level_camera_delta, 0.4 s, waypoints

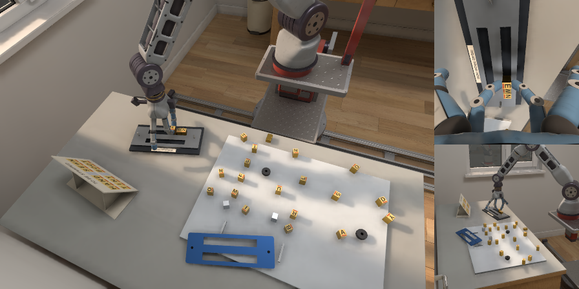R -238 704 583, 0 100 -1, 12 1 99, 126, tips 18 -98 131, 18 104 128, -18 15 149, -18 -15 149. Camera 758, -7 82 57, 100 8 0

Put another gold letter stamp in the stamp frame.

R502509500i500500501m500488496r500512496
